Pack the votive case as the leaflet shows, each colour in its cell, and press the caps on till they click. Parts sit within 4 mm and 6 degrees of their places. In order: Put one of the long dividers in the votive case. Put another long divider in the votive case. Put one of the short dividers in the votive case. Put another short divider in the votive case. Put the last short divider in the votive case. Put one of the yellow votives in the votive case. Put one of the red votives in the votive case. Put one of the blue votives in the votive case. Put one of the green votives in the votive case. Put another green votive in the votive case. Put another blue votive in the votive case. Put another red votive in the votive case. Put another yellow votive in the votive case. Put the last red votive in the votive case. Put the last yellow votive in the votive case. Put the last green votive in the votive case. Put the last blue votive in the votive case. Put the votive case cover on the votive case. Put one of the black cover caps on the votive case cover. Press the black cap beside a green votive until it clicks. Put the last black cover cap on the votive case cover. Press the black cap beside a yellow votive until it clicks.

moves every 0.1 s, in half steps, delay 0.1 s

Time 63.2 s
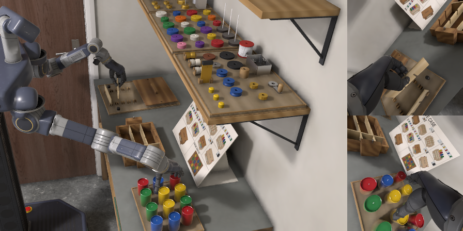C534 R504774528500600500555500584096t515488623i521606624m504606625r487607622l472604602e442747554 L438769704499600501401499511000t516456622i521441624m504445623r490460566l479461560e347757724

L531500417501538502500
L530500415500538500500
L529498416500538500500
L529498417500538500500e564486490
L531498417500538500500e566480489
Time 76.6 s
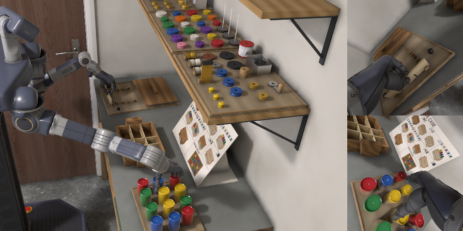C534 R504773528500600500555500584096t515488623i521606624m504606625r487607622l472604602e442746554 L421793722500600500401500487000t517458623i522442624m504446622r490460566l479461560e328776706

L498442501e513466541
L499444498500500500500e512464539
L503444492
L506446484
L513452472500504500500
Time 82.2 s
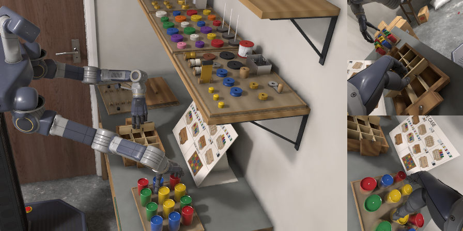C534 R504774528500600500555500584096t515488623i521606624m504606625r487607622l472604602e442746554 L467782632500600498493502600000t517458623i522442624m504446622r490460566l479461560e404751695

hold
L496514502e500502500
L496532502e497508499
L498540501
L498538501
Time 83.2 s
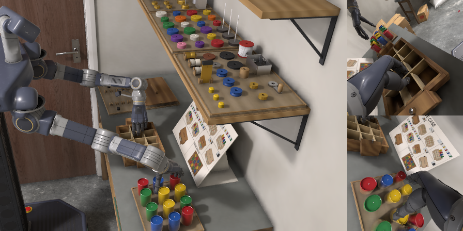C534 R504773528500600500555500584096t515488623i521606624m504606625r487607622l472604602e442746554 L467793632500600498493502600000t517458623i522443624m504446622r490460566l479461560e402755695

hold
Rm500499500
Ri498500500m500485500r500492501l500499501
Ri496500500m500453485r500462496l502480507
Ri495500500m501445465r502437471l505448498
Rm502457453r502446450l507437471
Ri498500500m502482464r502473451l505458452
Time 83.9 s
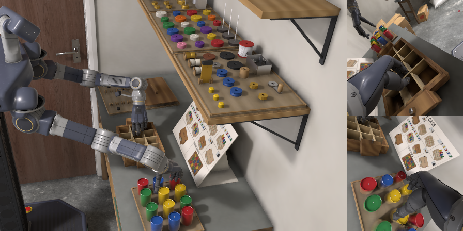C534 R504774528500600500555500584081t515488623i517606624m504562611r487567616l474581609e442746554 L467793632500600498493502600000t517458623i522443624m504446622r490460566l479461560e402755695

Rr501495472
Rm501499494l500500482
hold
R498502501t500508501i500492501r500500499l501500498 Lt501493497i500504498m501503499
R498510501t500512501i500489501 Lt499500500i500501500m500501500
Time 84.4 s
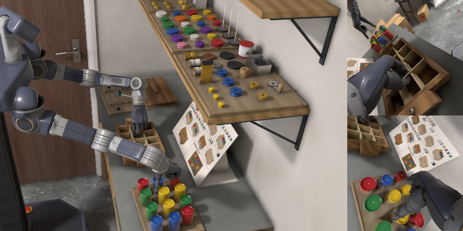C534 R504774528500600500555500583072t515488623i516605624m506544575r490540567l478538561e442747554 L467793632500600498493502600000t517458623i522443624m504446622r490460566l479461560e402755695

R497516504t500513501i500488501 Lt500502500i500498500m500499500
R497516504t500513500i500488500 Lt500502500i500497500m499497500
R497516504t500504501i500494501r500500499 Lt500502500i500497500m499496500
R496516502500502500500t500510500i500489500m500500498r500500498l500500498e500504504
R498516501t500502500i500498500m499500500r500500499l500500499e499502507 L497482499t500503500m500499500
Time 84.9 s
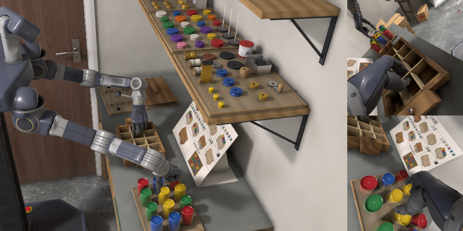C534 R504778529500600500555500584046t515505625i516588625m507544574r490540566l479539560e441749555 L467793632500600498493502600004t517461623i522440624m503443622r490460566l479461560e402755695

R498516501t500509500i500493500m500500499r500501499l500501499 L497454499t500502500i500499500m501501500
R496512502t500499500i500503500m500500501r500500501l500500501 L498436505500500500500t500504500m501500500
L499432516t499504501i501500501m502498502
R498500501r500500501 L502440532500494500500t499505501i501500501m502496503e506466517
L506452550500486500500i501499501
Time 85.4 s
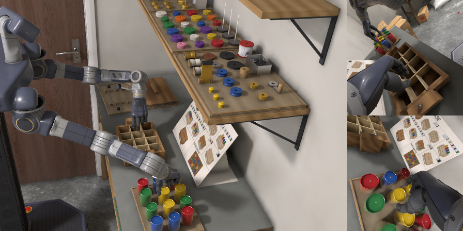C534 R504781529500600500556500583040t515509625i516585626m506544574r490540566l479539560e441750556 L467781633500600498493502600010t516465624i522438625m504442623r490460566l479461560e404750696

L509468565500478500500m501497501
L511480574500468500500
L512488581500462500500
L510494582500462500500e468502535
L511498579500462500500e469500532
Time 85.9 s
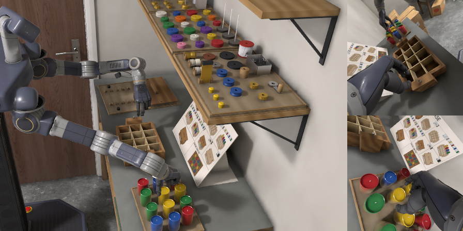C534 R504782529500600500556500583042t515508625i516586626m506544574r490540566l479539560e441750556 L470773651500600498469502595016t515468624i523437625m506438625r490460566l479461560e398748705

L511500579500462500500e470498530
L512500581500462500500
L512500581501460502500
L512498581500460500500
L511498579502462499500
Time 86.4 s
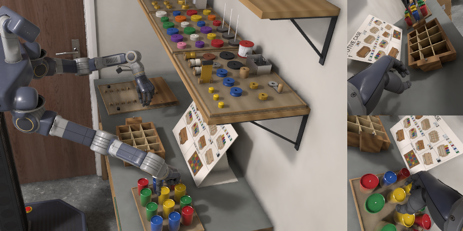C534 R504781529500600500556500583042t515508625i516586626m506544574r490540566l479539560e441750556 L474773675500600498434501575016t515468624i523437625m506438625r490460566l479461560e388748714

L511498579502462499500
L511498579500462500500e484490517
L512498581500462500500
L512498581502462499500
L511500579502462499500
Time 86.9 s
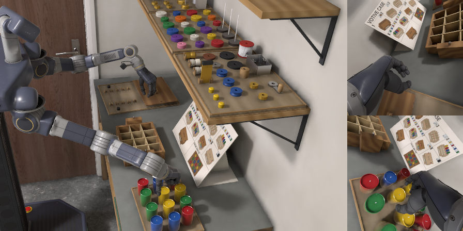C534 R504782529500600500556500583042t515508625i516586626m506544574r490540566l479539560e441750556 L477773695500600499414501550016t515468624i523437625m506438625r490460566l479461560e383747718

L511500579500462500500
L513498578500462500500
L511496579503462501500e499480507
L511496579502462499500e502478508
L511498579502460499500
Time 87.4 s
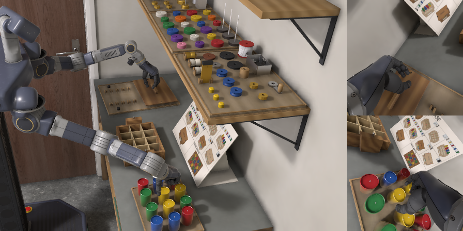C534 R504781529500600500556500583042t515508625i516586626m506544574r490540566l479539560e441750556 L481773717500600499401500516016t515468624i523437625m506438625r490460566l479461560e382744720

L511500579502460499500
L513498578502462499500
L513498578500462500500
L512498576500462500500
L508500558502470499500
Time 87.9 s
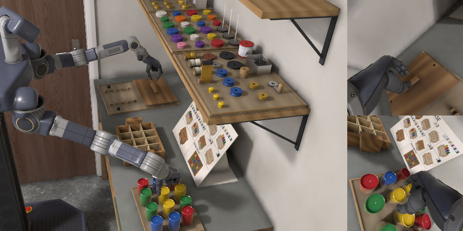C534 R504781529500600500556500583042t515508625i516586626m506544574r490540566l479539560e441750556 L485773739500600499402500480016t515468624i523437625m506438625r490460566l479461560e384739720

L501498526
hold
hold
hold
L499500498
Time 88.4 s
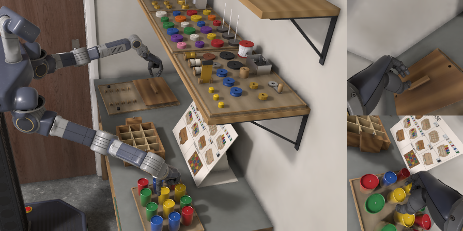C534 R504781529500600500556500583042t515508625i516586626m506544574r490540566l479539560e441750556 L486773747500600500406500467016t515468624i523437625m506438625r490460566l479461560e387737719

hold
R498498501
hold
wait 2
R496512500t500504500i500496500
R491526500
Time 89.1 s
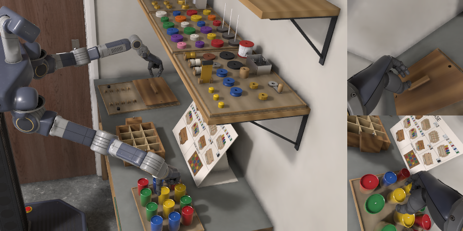C534 R504781529500600500556500583042t515508625i516586626m506544574r490540566l479539560e441750556 L486774747500600500406500467016t515468624i523437625m506438625r490460566l479461560e387737719

R493528499i500495500
R496518500t500503500i500495500
R496510500t500503500
Ri500495500
Rt500503500i499495500
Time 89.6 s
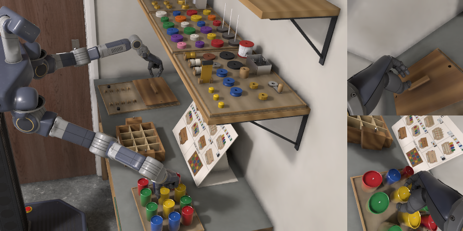C534 R503787529500600500556500583034t515513625i516579626m506544574r490540566l479539560e439753556 L486774747500600500406500467016t515468624i523437625m506438625r490460566l479461560e387737719

Rt500504500i499495500
Ri499500500
Rt500504500i500501500
Rt500505500
hold
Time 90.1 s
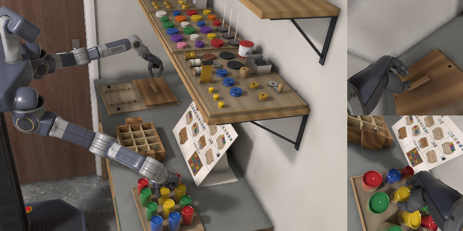C534 R503787529500600500556500583027t515518625i515577626m506544574r490540566l479539560e439753556 L486774747500600500406500467016t515468624i523437625m506438625r490460566l479461560e387737719

Rt500504499i501494499
R498492501t500510498i501487498m500500497r500500498l501501498
R498460501t501516496i502481496r500500497l501500497
R498426501t501517496m500500497l501500497
R496410506t501518496i502482496m500500497r500500497l501500497
R493414519m500500497r500500497
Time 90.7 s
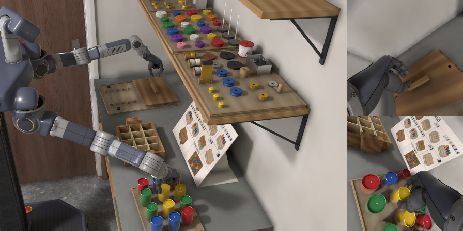C534 R503779529500600500556500583024t515520624i515574625m506544571r490540563l479539557e441750556 L486774747500600500406500467016t515468624i523437625m506438625r490460566l479461560e387737719

R487438553m500500497l500500498e505480542
R481466586500498500500m500500497r500500497l500500498e494500571
R479488605e484516583
R478496608501498502500t502518496m500500497r500501497l500501498e476516584
R475498607501496502500e472512582
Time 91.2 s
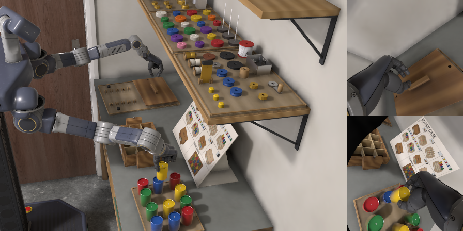C534 R500766546500600500555500583024t515520624i515574625m506544567r490540559l479539554e440747570 L486774747500600500406500467016t515468624i523437625m506438625r490460566l479461560e387737719

R475498605m500500497l500501498e466514578
R476498604500498500500m500501498r500501498e462516573
R479498605e459514568
R477498606502496499500e458512562
R477498606r499502499l500501499e456510556
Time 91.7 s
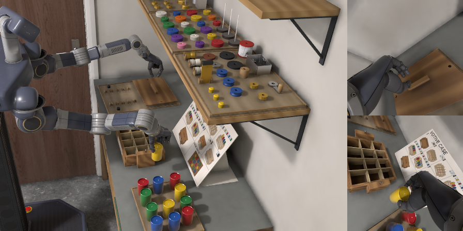C534 R494766575500600500553500585024t515520624i515574625m506545563r490541557l479541552e431751591 L486774747500600500406500467016t515468624i523437625m506438625r490460566l479461560e387737719

R477498606500498500500e454508553
R477498606501498502500e454508548
R476498604500496500500e457504545 L496498497
R478498603e455502541
R477498606502498499500e458498538
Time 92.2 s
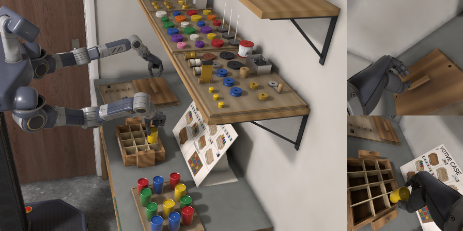C534 R488766605500600500551501586025t515520624i515574625m506545563r490543556l478542551e418754605 L486774747500600500406500467016t515468624i523437625m506438625r490460566l479461560e387737719

R476498604503498501500e460498532
R476500604e463496529
R479504601500498500500e465496525
R480522585e468506517
R485536562501498497500
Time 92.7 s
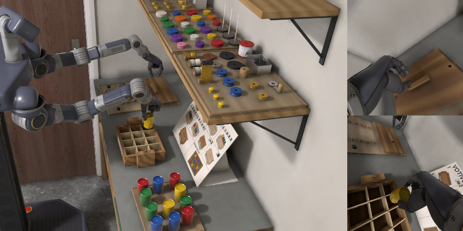C534 R482766634499600500549501587025t515520624i515574625m506545563r490543556l478542551e407753614 L486774747500600500406500467016t515468624i523437625m506438625r490460566l479461560e387737719

R492528530
R496510506
hold
hold
hold
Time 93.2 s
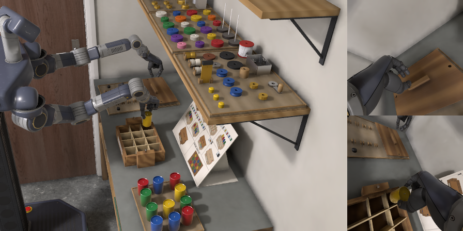C534 R480772643500600500548500588025t515520624i515574625m506545563r490543556l478542551e403756615 L486774747500600500406500467016t515468624i523437625m506438625r490460566l479461560e387737719

hold
hold
R499496494
hold
hold
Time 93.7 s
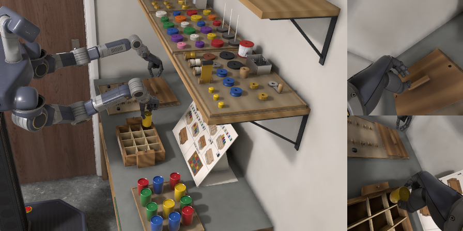C534 R480772643500600500548500588025t515520624i515574625m506545563r490543556l478542551e403756615 L486774747500600500406500467016t515468624i523437625m506438625r490460566l479461560e387737719

R497498499
hold
R496504497
R496512497
R495526498
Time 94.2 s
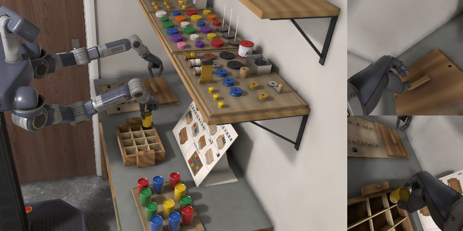C534 R480773643500600500548500588025t515520624i515574625m506545563r490543556l478542551e403756615 L486774747500600500406500467016t515468624i523437625m506438625r490460566l479461560e387737719

R495540498
R498546496
R498548496
R498540496
R498524496
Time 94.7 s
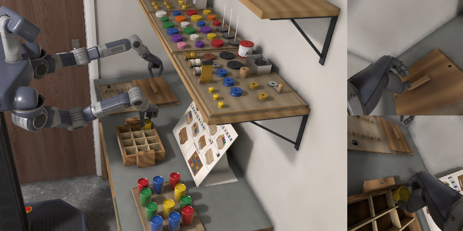C534 R479784643500600500548500588025t515520624i515574625m506545563r490543556l478542551e400762612 L486774747500600500406500467016t515468624i523437625m506438625r490460566l479461560e387737719

R499508498
R497500499
hold
hold
hold
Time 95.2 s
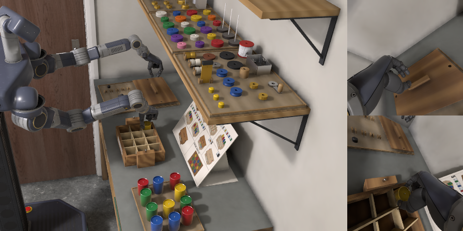C534 R479787643500600500548500588025t516520624i515574625m506545563r490543556l478542551e399764611 L486774747500600500406500467016t515468624i523437625m506438625r490460566l479461560e387737719

Rt501509499i501491499
R499500498500498500500t500499500i500499500
Rt500498500i500501500e504492505
R500496496500498500500t500498500i500503500
R498474492t500497500i500504500
R500454480t500492500i500508500m500499503r500499502l500499501
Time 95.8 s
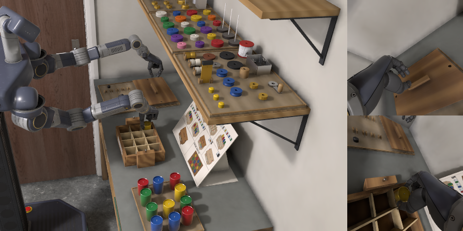C534 R479786643500600500547500588029t516517624i515577625m506545563r490543556l478542551e399763612 L486774747500600500406500467016t515468624i523437625m506438625r490460566l479461560e387737719

R499462447500502500500t499491500i500509500m500499506r501497503l501498505
R498480412500504500500i500506500r500498506l500499504
R499492396501504502500m500500506r500499504l501498504e518510482
R500498394501506502500m500500505l501499504e520508482
R500500394500506500500m500500504r500500502l501499504e523508478
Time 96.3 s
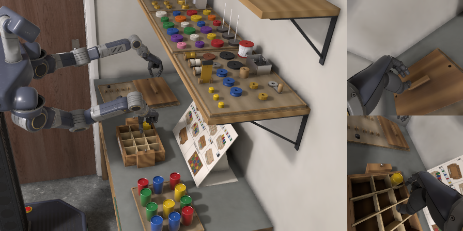C534 R480779624500600500550500587041t515508624i515585625m506544570r490540561l478539556e403763610 L486774747500600500406500467016t515468624i523437625m506438625r490460566l479461560e387737719

R499500394498506501500m500500503r500500502l500501503
R499500394498506501500r500500502l500500502
R500498394500504500500r500500502l500500501
R500498394500504500500r500500502e539500466
R499500394501506502500r500500502e539496466
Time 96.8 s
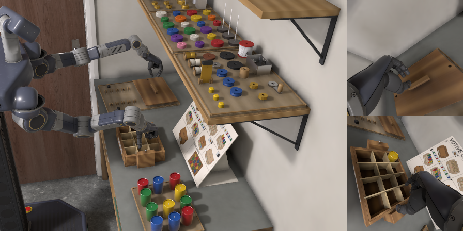C534 R480779595500600500554500584042t515508624i515585625m506544574r490540564l478539560e410766602 L486774747500600500406500467016t515468624i523437625m506438625r490460566l479461560e387737719

R499500394501506502500e541496461
R500498394500506500500e545492459
R500498394498506501500e550462479
R500500394498506501500e556434491
R499500396500504500500e558428483
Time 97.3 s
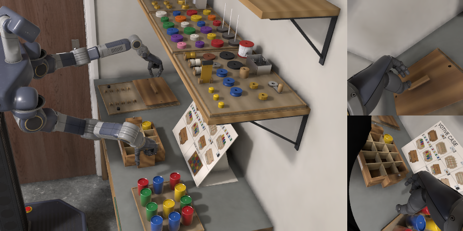C534 R481779566500600500559500581042t515508624i515585625m506544574r490540566l478539560e422762593 L486773747500600500406500467016t515468624i523437625m506438625r490460566l479461560e387737719

R499500396500504500500e554442465
R499506401498506501500e544468448
R499510410498506501500e533486444
R498508444
hold
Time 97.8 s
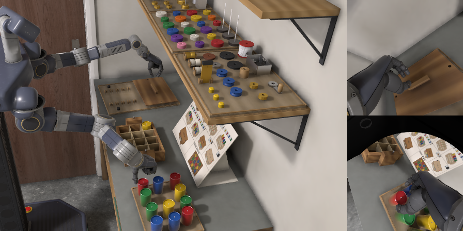C534 R481781541499600501563500578042t515508624i515585625m506544574r490540566l478539560e435750583 L486774747500600500406500467016t515468624i523437625m506438625r490460566l479461560e387737719

hold
hold
hold
R499500498
hold
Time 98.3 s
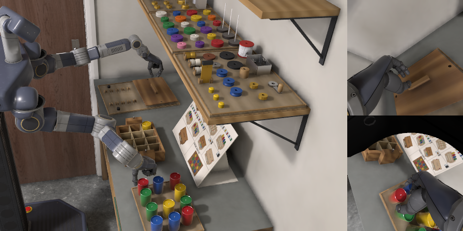C534 R481781540499600500563500578042t515508624i515585625m506544574r490540566l478539560e436750581 L486774747500600500406500467016t515468624i523437625m506438625r490460566l479461560e387737719

R499502498
hold
R500500500
hold
hold
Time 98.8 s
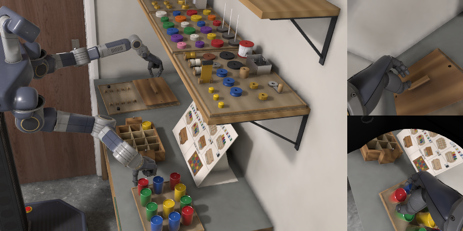C534 R481781540499600500563500578042t515508624i515585625m506544574r490540566l478539560e436750581 L486774747500600500406500467016t515468624i523437625m506438625r490460566l479461560e387737719

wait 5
R499514498t500504500i500495500
R499528498
R497528499t500504500i500495500
R497518499499500498500t500504500i500495500
R499508498i500495500
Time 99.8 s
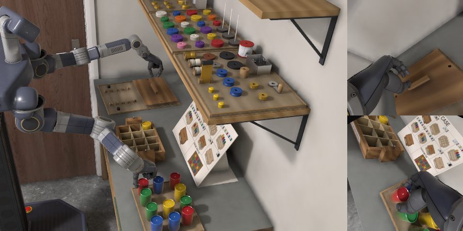C534 R481786540499600500563500578036t515511624i515581625m506544574r490540566l478539560e435752581 L486774747500600500406500467016t515468624i523437625m506438625r490460566l479461560e387737719

Rt500503500i500495500
R497500499t500504500i500495500
Rt500504500i500495500
Rt500504500i500499500
Rt501500500i500499500
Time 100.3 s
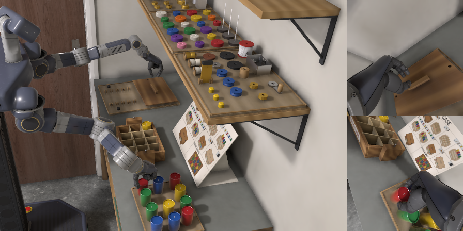C534 R481787540500600500563500578028t515516624i515574626m506544574r490540566l478539560e434753582 L486774747500600500406500467016t515468624i523437625m506438625r490460566l479461560e387737719

Rt501506499i501493499m500500499r500500499l500500499
R499494498t501513498i502485497m500500497r500500497l501500497
R499462498t501518497i502482496e511476499
R498426501m500500497r500500497l501501497e522438509
R497408508t501519497i502482496m500500497r500500497l501501497e526404521
R498412523m500500497e515396533
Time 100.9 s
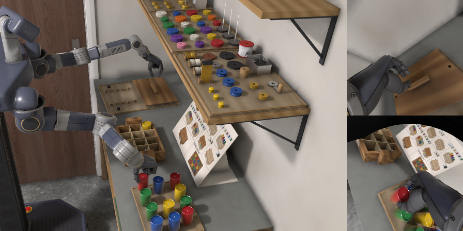C534 R481774541500600500563500578025t515518624i515572625m506544570r490540562l479540556e438741584 L486774747500600500406500467016t515468624i523437625m506438625r490460566l479461560e387737719

R500430551500498500500m500500497r500500497l500500498e494404554
R502450579500496500500t501518496m500500497l500500498e473414573
R502470598500494500500m500500497r500501497l500500498e456422581 Le505494497
R501486606500494500500e447432576
R500496608500494500500m500500497l500501498e441460572
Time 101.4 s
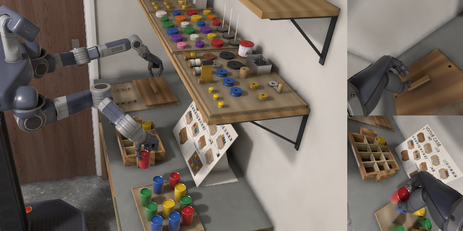C534 R482763560500600500560500580025t515518624i515572626m507544566r490541558l479540553e433721598 L486774747500600500406500467016t515468624i523437625m506438625r490460566l479461560e387736719

R501498610500494500500r499501498e441486563
R502498607500492500500e443498556
R502498607502492499500m500501499r500501499l500501499e445506548
R502496607502494499500e450504539
R502498607500494500500e452502534
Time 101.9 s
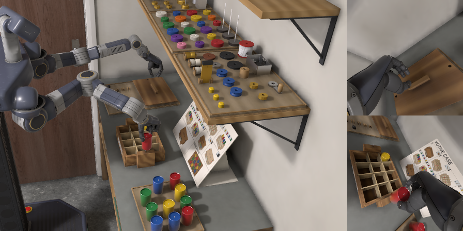C534 R483763590500600500555500584025t515518624i515572626m507544563r490542556l478541551e417716615 L486773747500600500406500467016t515468624i523437625m506438625r490460566l479461560e387737719

R502500607500494500500e456500528
R501500606502494499500e461516525
R501506606502492499500e467524518
R502520598e474522515
R500538575500496500500e478528510
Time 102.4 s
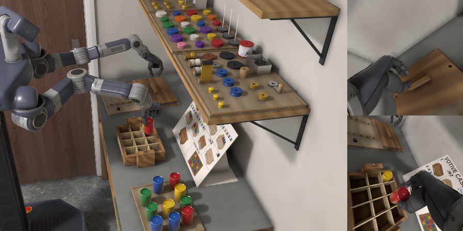C534 R484765620500600500549500587025t515518624i515572626m507545563r490542556l478542551e405719623 L486774747500600500406500467016t515468624i523437625m506438625r490460566l479461560e387736719

R500546547e489522505
R498536519502500499500
hold
hold
hold
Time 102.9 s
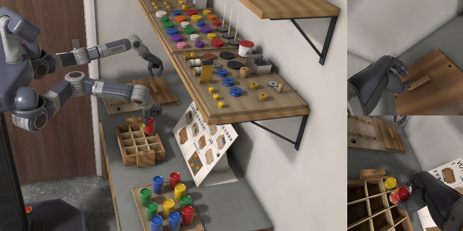C534 R484772629500600500548500587025t515518624i515572626m507545563r490542556l478542551e401724625 L486774747500600500406500467016t515468624i523437625m506438625r490460566l479461560e387737719

R499498498
hold
R499508498
R499524498
R499536498
